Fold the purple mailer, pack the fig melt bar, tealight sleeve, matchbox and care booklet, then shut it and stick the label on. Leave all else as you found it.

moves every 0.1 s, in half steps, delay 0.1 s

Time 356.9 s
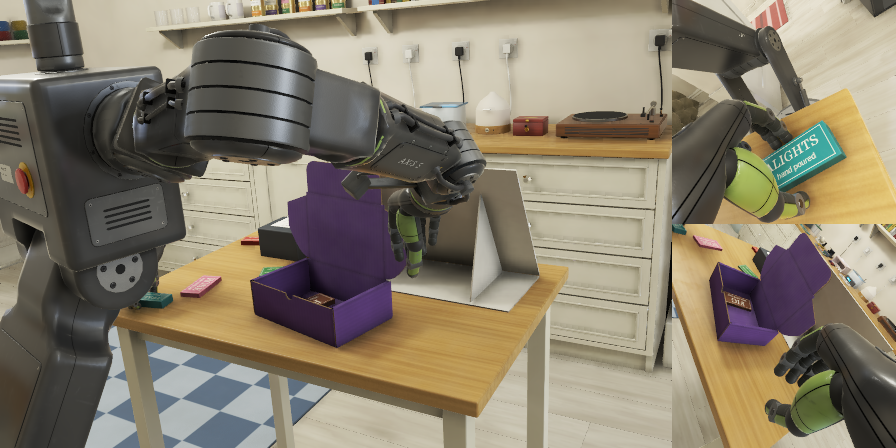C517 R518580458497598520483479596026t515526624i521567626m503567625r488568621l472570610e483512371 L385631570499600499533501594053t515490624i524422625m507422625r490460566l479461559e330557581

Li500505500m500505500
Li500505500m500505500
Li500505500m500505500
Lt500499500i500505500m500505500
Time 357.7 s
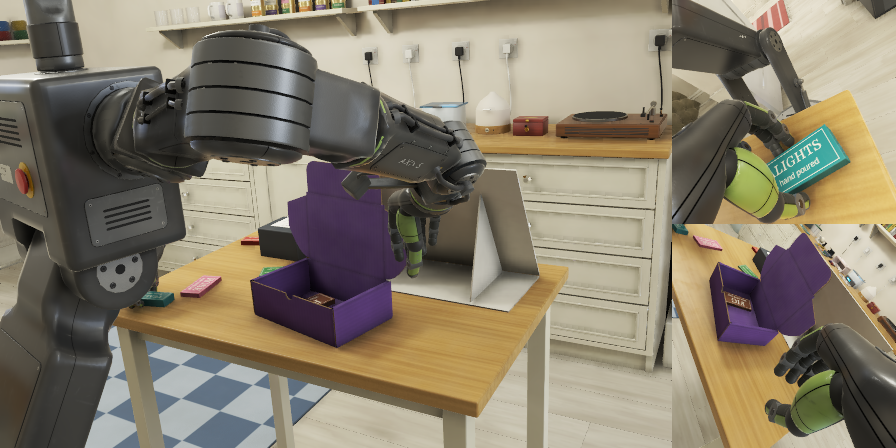C517 R518580458497598521483479596026t515526624i521567626m503567625r488568621l472570610e483512371 L385631570499600498533502594046t515491624i524427626m507434625r490460566l479461559e330557581

Li500507500m500505500
Li500504500m499500500
Li500505500
Li500506500m500499500
hold
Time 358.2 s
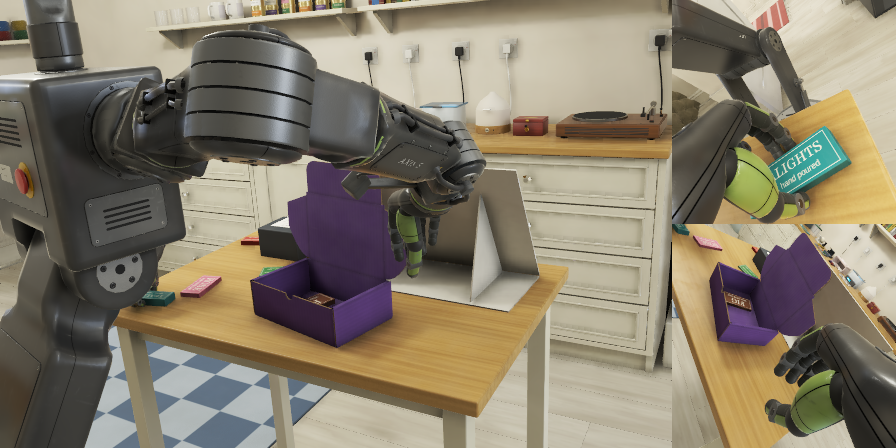C517 R518580458497598521483479596026t515526624i521567626m503567625r488568621l472570610e483512371 L385631570499600498533502594041t515491624i524434626m506436625r490460566l479461559e330557581

Li499507499
Li499508499
Li499508499
Lt500491500i499504499m500503499
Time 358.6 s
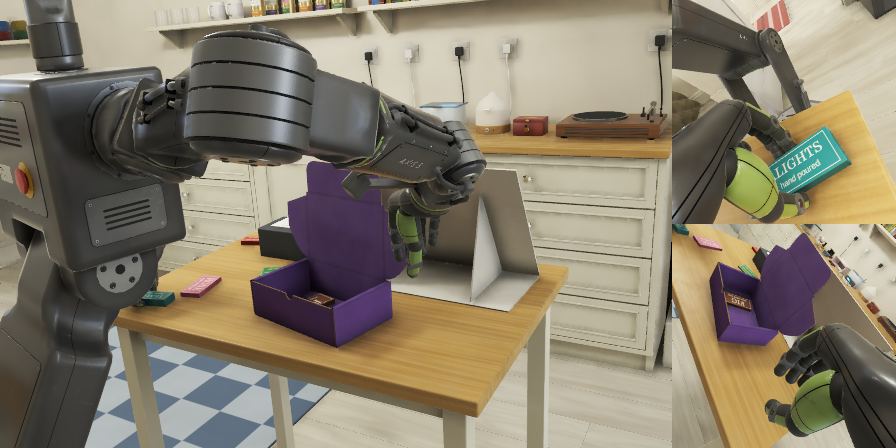C517 R518580458497598521483479596026t515526624i521567626m503567625r488568621l472570610e483512371 L385631570499600498533503594040t515491624i524436626m507436626r490460566l479461559e330557581

Lt501486499i499506498m500505498r500500498l500500498
Lt501482499i499508497m499506498r500500497l501500497
Lr500500497
Lt501484498i498511497m499508497r500500497l501499497
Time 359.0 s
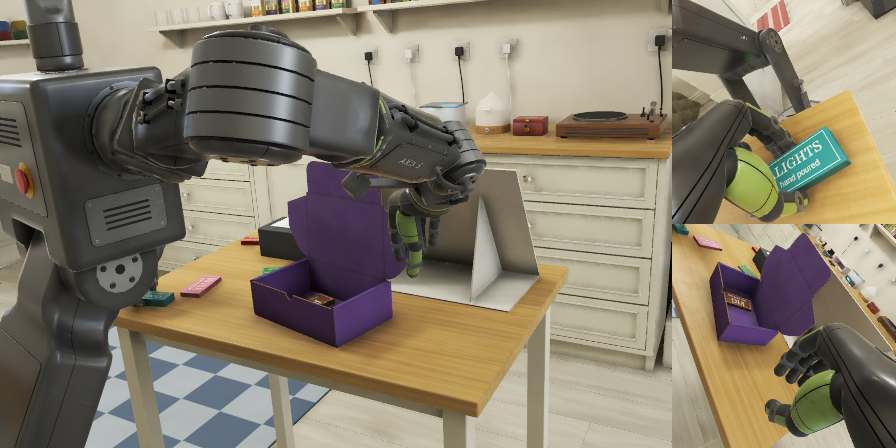C517 R518580458497598521483479596026t515526624i521567626m503567625r488568621l472570610e483512371 L385631570499600498533503594036t515488624i524436626m507437625r490460564l479461558e330557581

Lr500500497
Lr500500497l500500498
Lr500500497l500500498
Lt501492500i500505499m500504499r500500499l500500499
